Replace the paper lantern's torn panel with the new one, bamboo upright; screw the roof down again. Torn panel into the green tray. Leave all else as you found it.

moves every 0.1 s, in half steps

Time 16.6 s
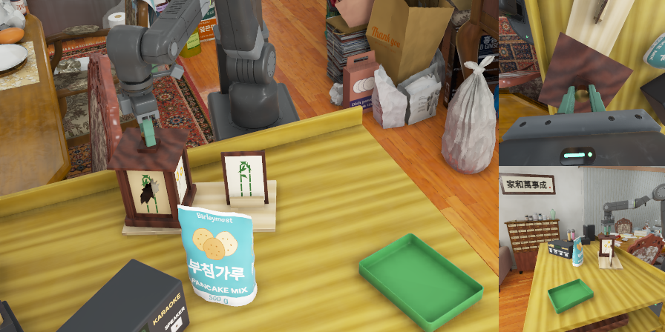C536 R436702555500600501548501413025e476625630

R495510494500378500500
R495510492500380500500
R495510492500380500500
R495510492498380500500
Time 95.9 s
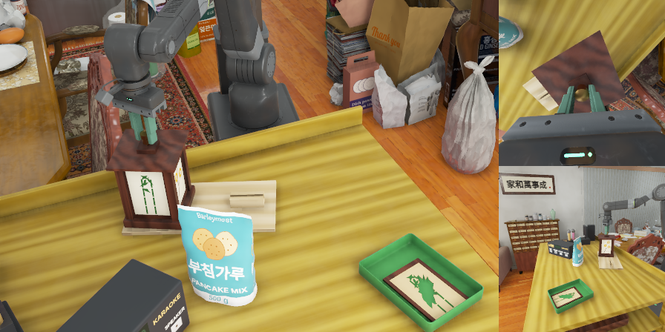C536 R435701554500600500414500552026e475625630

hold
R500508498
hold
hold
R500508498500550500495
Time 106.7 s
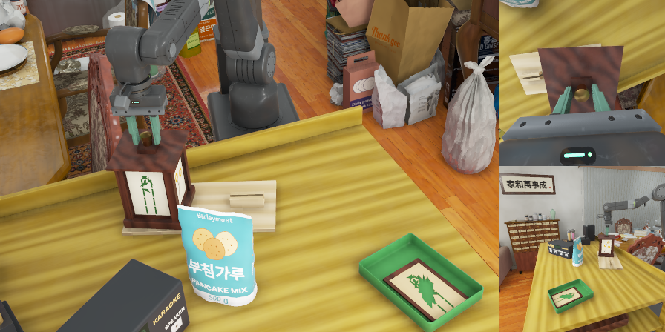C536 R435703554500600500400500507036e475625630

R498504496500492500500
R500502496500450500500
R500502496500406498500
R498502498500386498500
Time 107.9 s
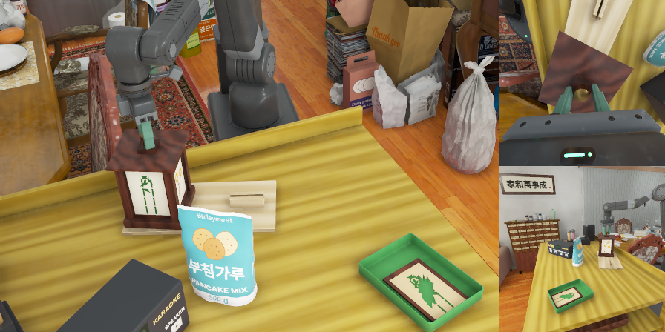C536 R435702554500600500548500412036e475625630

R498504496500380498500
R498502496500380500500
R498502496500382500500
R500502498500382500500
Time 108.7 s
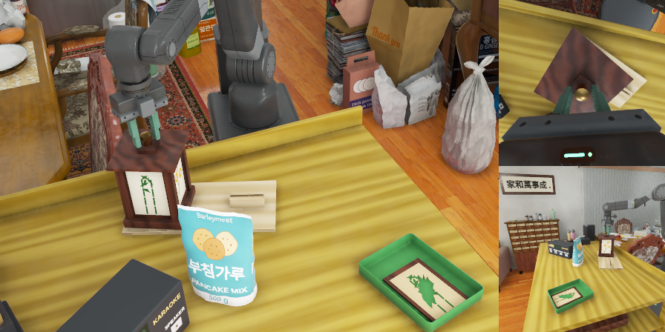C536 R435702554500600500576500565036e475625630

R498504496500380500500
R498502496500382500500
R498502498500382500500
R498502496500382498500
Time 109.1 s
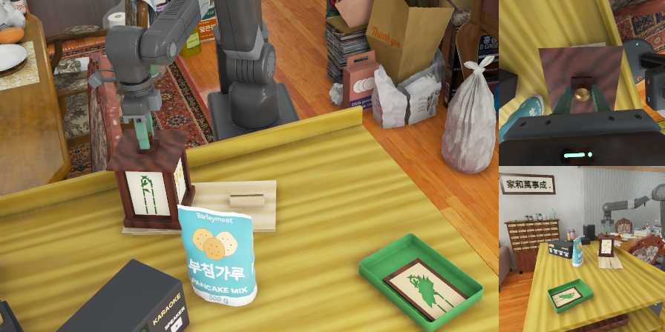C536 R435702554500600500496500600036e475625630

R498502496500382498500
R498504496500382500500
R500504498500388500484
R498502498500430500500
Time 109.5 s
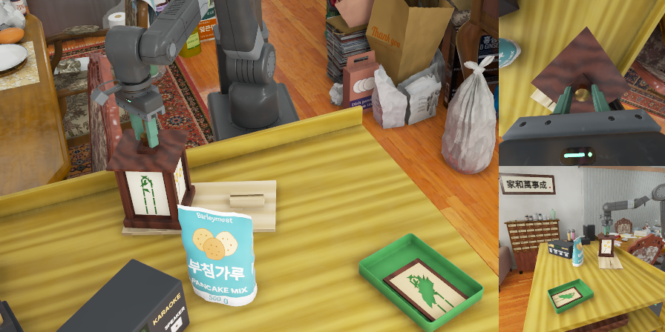C536 R435702554500600500421500562036e475625630

R498502496500476500500
hold
hold
hold
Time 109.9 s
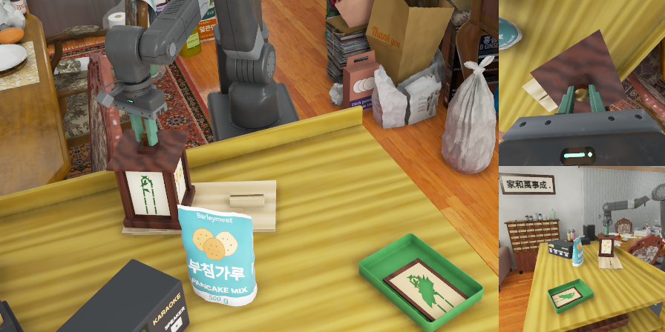C536 R435702554500600500415500553025e475625630

R498504496500508500500
R500506496500550500494
R500508496500594500500
R500508496500614500500
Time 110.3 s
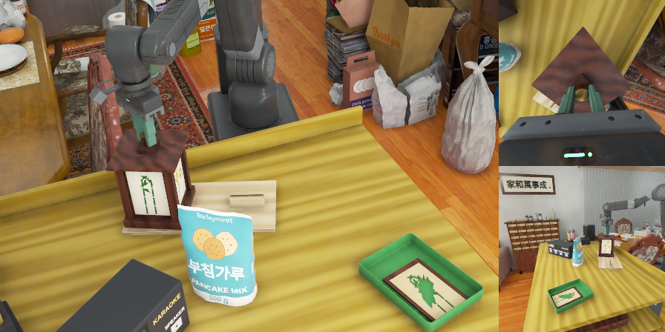C536 R435702554500600500439500579025e475625630

R500508496500618500500
R500508496500620500500
R500508496500620500500
R500508496500620500500
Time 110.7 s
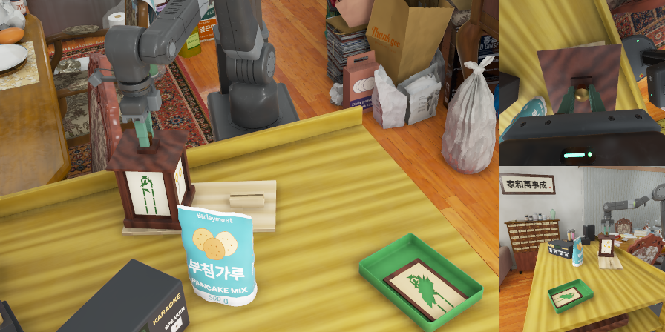C536 R435702554500600500523500597025e475625630

R500508496500620500500
R500508496500618500500
R500508496500618500500
R500508496500620500500
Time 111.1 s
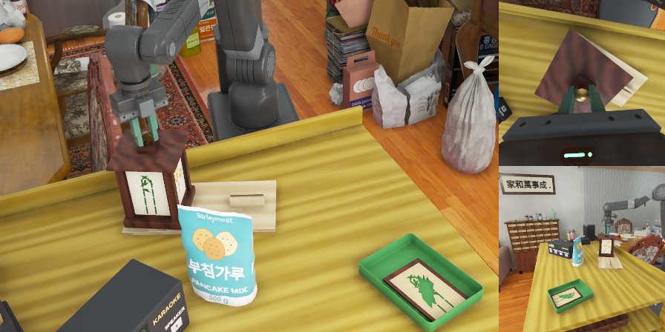C536 R435702554500600500590500543025e475625630

R498508496500620500500
R498508496502620500500
R498508496502620500500
R498508496500620500500
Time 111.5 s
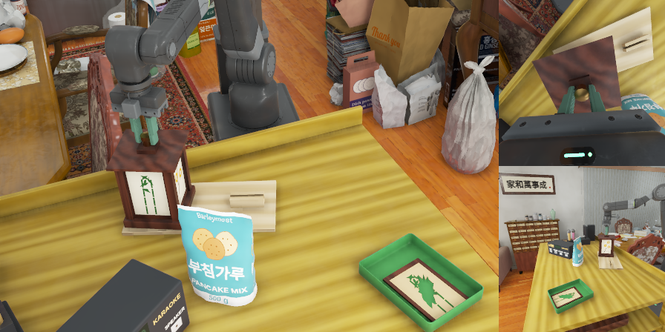C536 R435702554500600500590500457025e475625630

R498508496500620500500
R498508496502620500500
R498508496502618500500
R498508496500618500500
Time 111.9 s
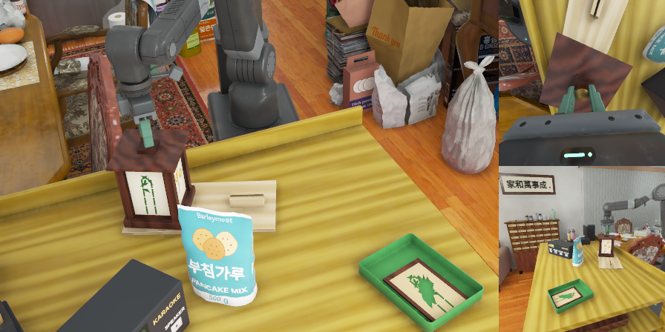C536 R435702554500600500523500403025e475625630

R498508496500620500500
R498508496500620500500
R498508496500620500500
R498508496500620500500
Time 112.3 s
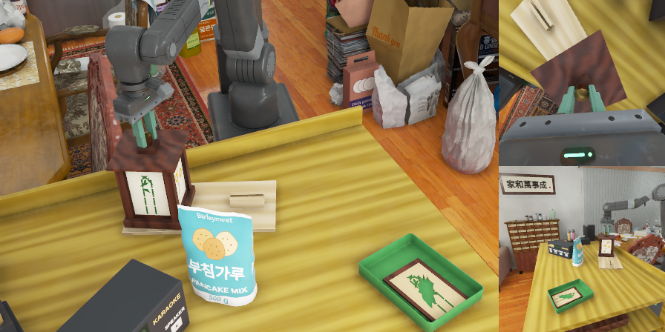C536 R435702554500600500439500421025e475625630

R498508496500620500500
R498508496500620500500
R498508496500612500500
R498508496500570500500
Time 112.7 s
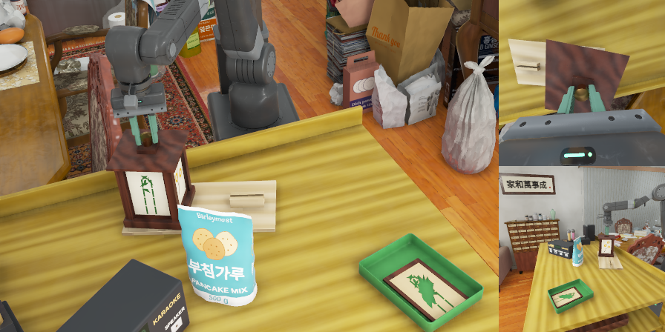C536 R435702554500600500400500496025e475625630

R498508496500526500500
hold
hold
R498508496500500500511
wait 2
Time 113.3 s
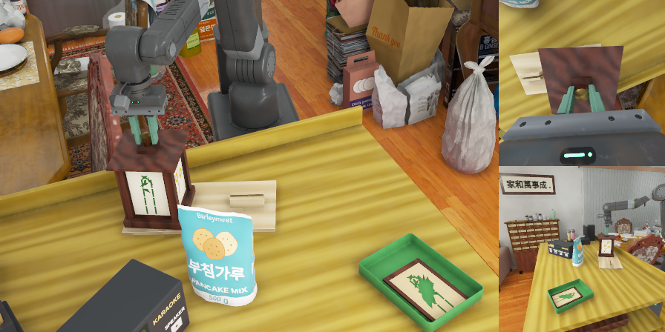C536 R435702554500600500400500508025e475625630

hold
hold
hold
R498502498500492500500
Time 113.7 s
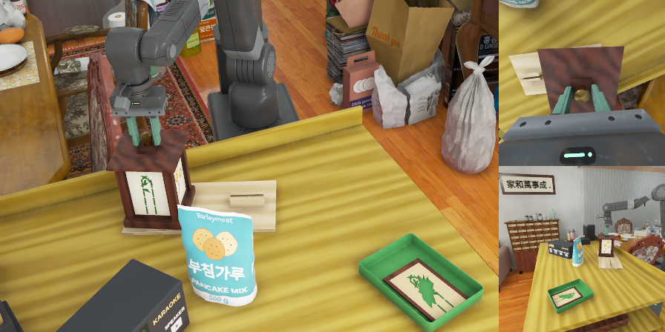C536 R435703554500600500400500508036e475625630

R498502498500450500500
R500502498500406500500
R500504496502386500500
R498504496502382500500
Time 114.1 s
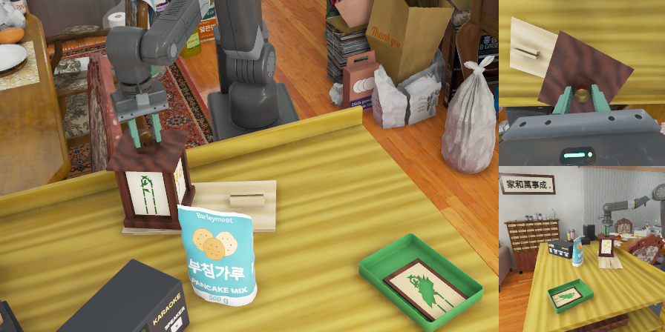C536 R435703554500600500413500451036e475625630

R498502496500380498500
R498502498500380498500
R498502498500382500500
R498504496500382500500
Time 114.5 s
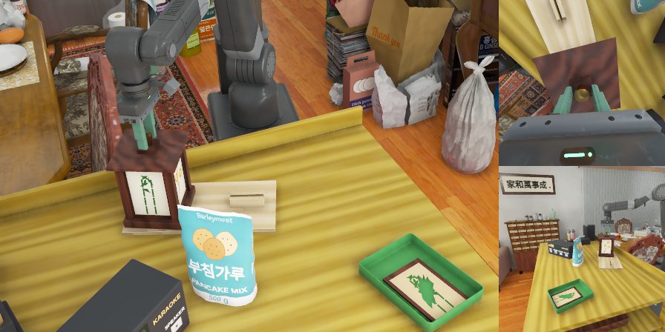C536 R435703554500600500473500404036e475625630

R498502496500382500500
R498502496500382500500
R498502496500380500500
R498504496502380500500
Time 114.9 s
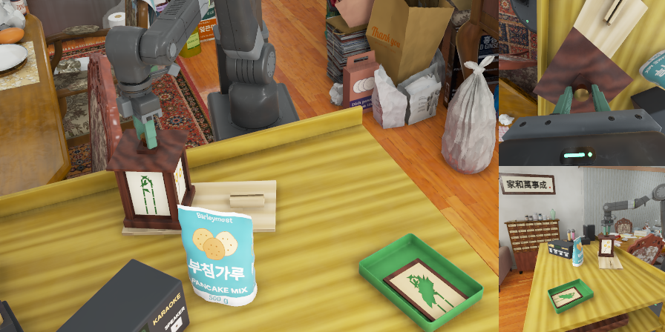C536 R435703554500600499557500418036e475625630

R498504496502382500500
R500504496500382500500
R498502498500382500500
R498502498500382500500
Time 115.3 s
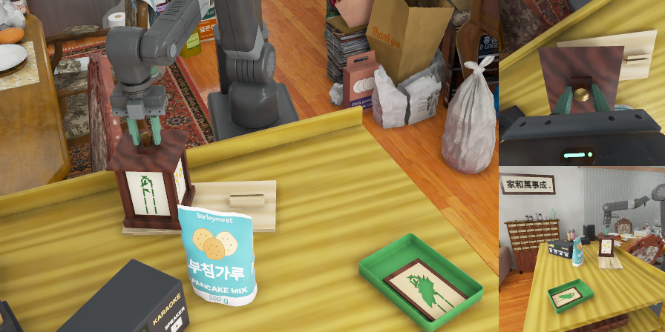C536 R435703554500600500600500505036e475625630

R498502496500382500500
R498502496502380500500
R498502496502380500500
R498504496500382500500
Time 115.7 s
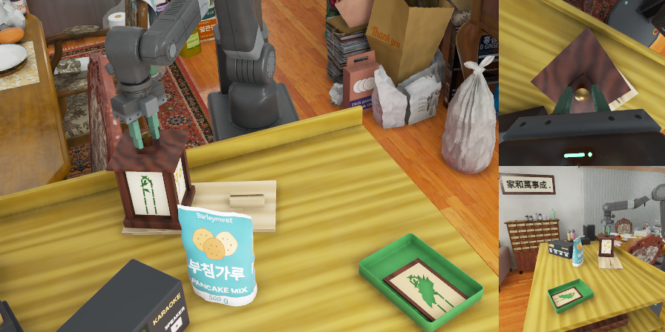C536 R435702554500600500567500574036e475625630

R498504496500382498500
R498502498500382498500
R498502496500382500500
R500502496500382500500
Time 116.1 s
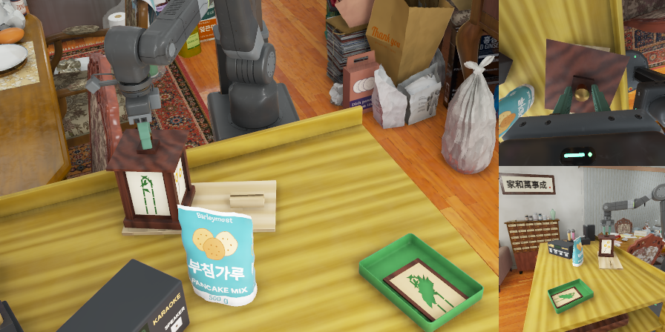C536 R435702554500600500474500597036e475625630

R500504496500380500500
R498504496500388500484
R498502498500432500500
R498502498500476500500
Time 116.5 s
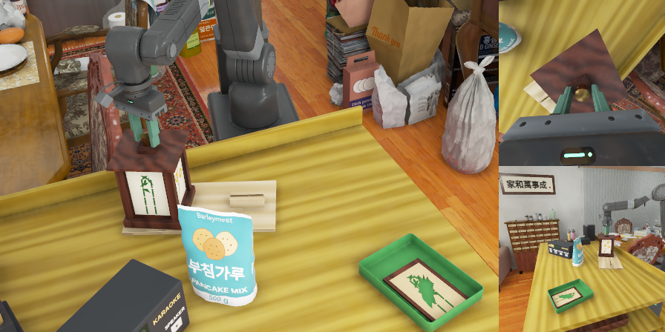C536 R435702554500600500417500556036e475625630

hold
R498504496500508500500
R498506496500548500500
R498508496500590500494
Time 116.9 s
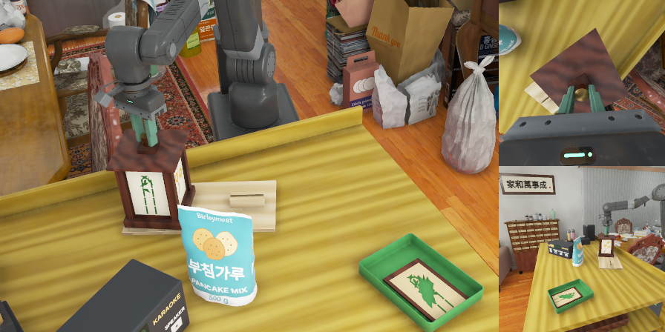C536 R435702554500600500419500558025e475625630

R498508496500608500500
R498508496500612500500
R500508496500614500500
R500508496500614500500
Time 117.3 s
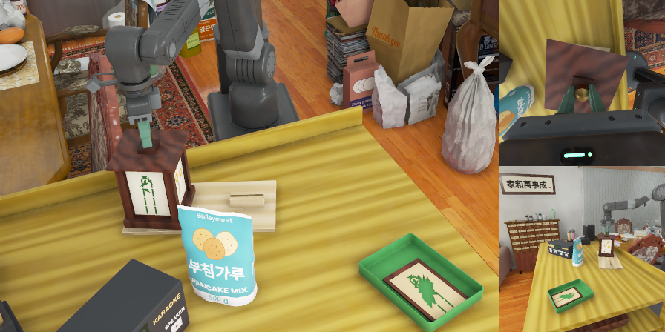C536 R435702554500600500495500600025e475625630

R498508496500614500500
R498508496500614500500
R498508496500614500500
R498508496500614500500
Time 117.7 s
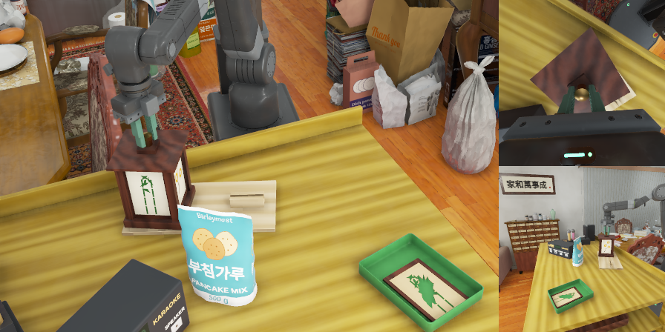C536 R435703554500600500572500570025e475625630

R498508496500614500500
R498508496500614500500
R498508496500614500500
R498510496502614500500
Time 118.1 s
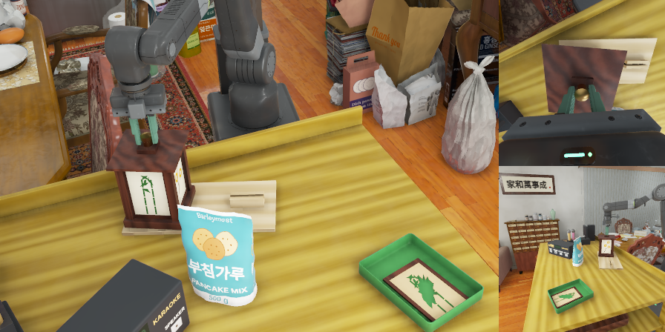C536 R435703554500600500600500492025e475625630

R498510496502612500500
R498510496502612500500
R498510496502614500500
R498512496502614500500
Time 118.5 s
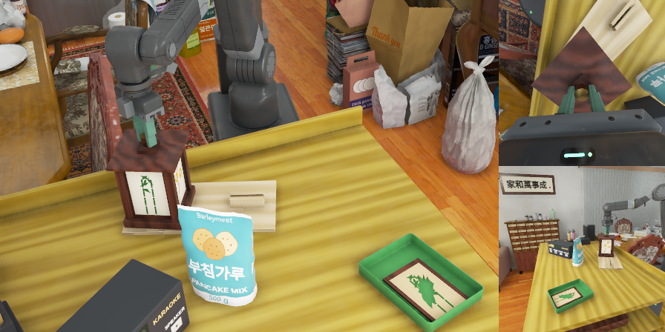C536 R435703554500600500561500420025e475625630

R498512496502614500500
R498512496502612500500
R498514496502606500500
R498514496502598500500
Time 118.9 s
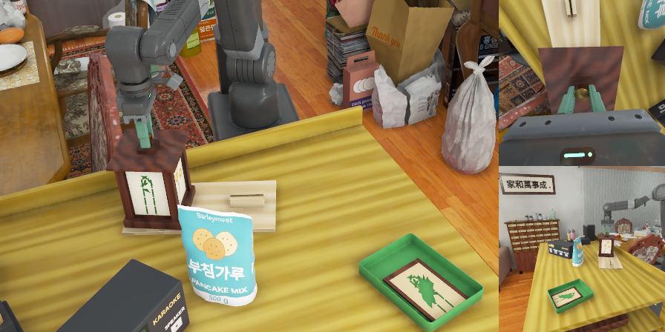C536 R435703554500600500484500401025e475625630

R498514496500592500500
R500514496500588500500
R500514496500582500500
R500514496500574500504
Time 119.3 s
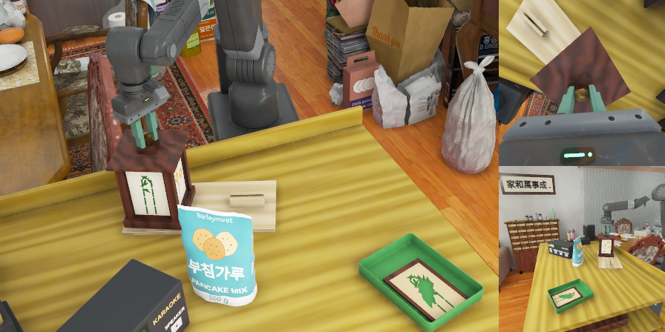C536 R435703554500600500430499428026e475625630

R498514496500568500500
R498514496502558498500
R498514498502538498500
hold
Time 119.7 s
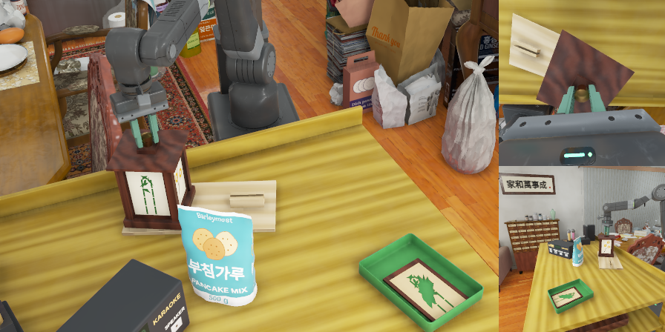C536 R435703554500600500409500457026e475625629

hold
hold
hold
R498514496500504500490
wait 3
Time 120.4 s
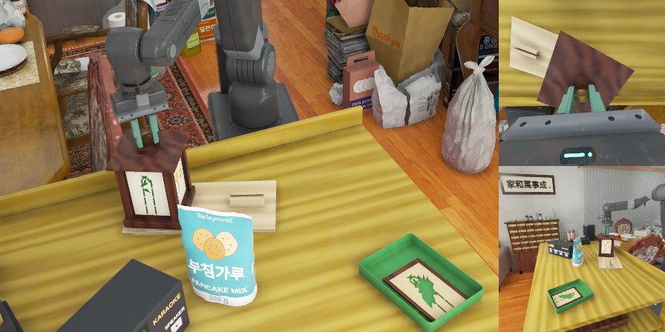C536 R435703554500600500408500460025e475625630

hold
hold
R498514498502520500500
R498516498502552500500
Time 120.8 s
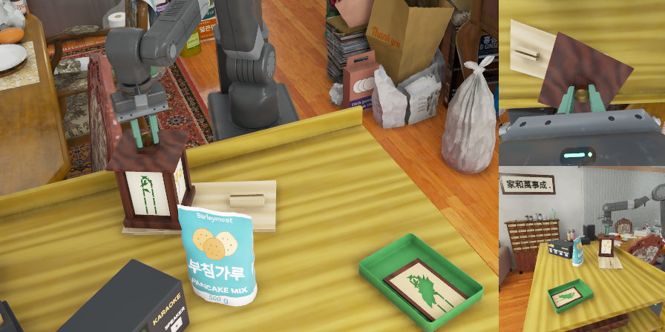C536 R435703554500600500405500468025e475625630

R498516496502570500500
R498516496500568500500
R500514498500552500500
R500514498502530500500
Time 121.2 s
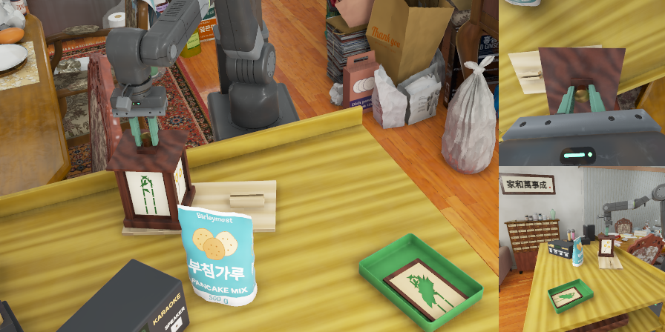C536 R435703554500600499400500506025e475625630

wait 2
R498510498
R498508498500506498518
R498506498
hold
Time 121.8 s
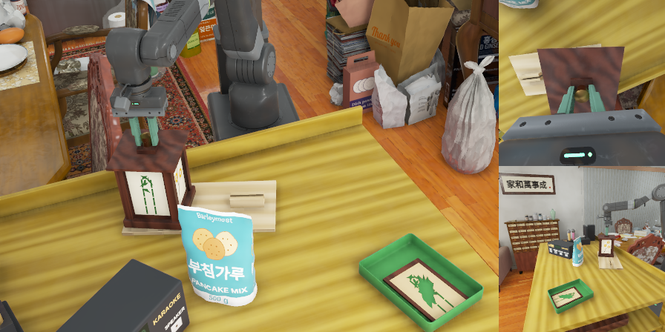C536 R435703554500600500400500508034e475625630

hold
R500502498500502500505
R500490496
R498476496500500500512
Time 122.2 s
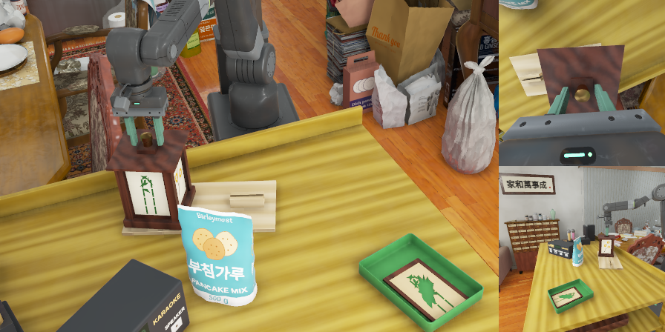C536 R435703554500600500400500510048e475625630

R498452498
R500432502502500500509
R508428517
R514436539
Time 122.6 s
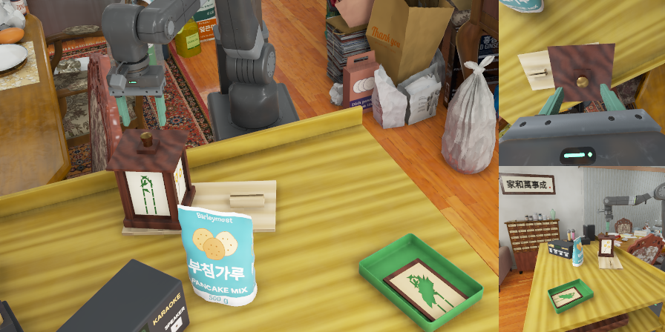C536 R436689556500600500400500510069e477623634

R525454566
R533474583
R535484585
R530488577
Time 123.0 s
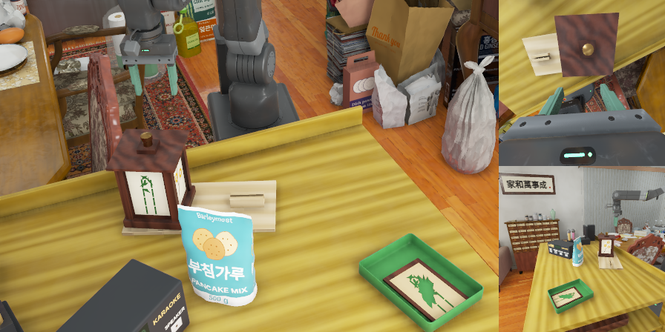C536 R443681573500600500400500510069e483618651

R520494554
R511498531
R505502512
hold
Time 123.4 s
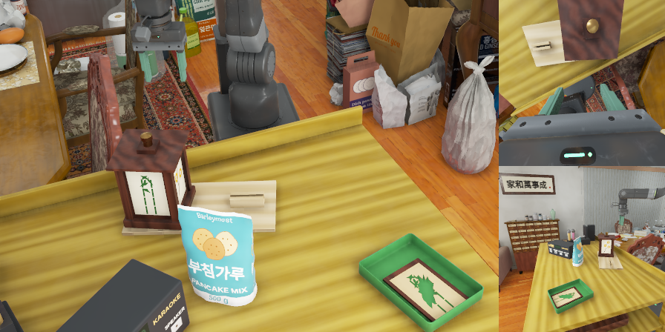C536 R446680582500600500400500510069e485616660

hold
hold
hold
hold
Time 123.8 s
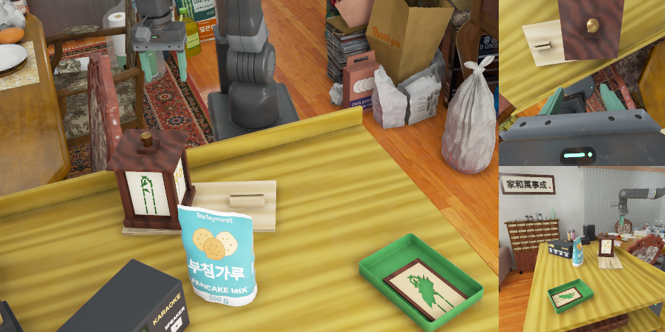C536 R446680582500600500400500510069e485616660

hold
hold
hold
hold
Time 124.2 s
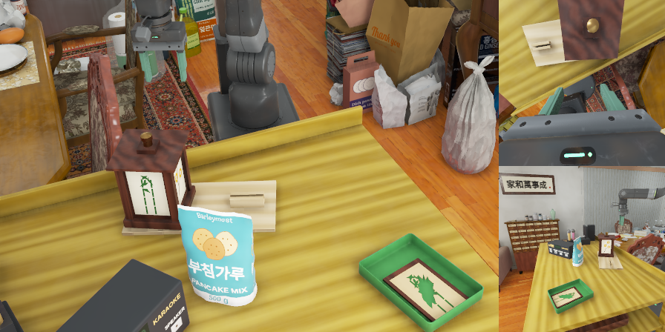C536 R446680582500600500400500510069e485616660

done
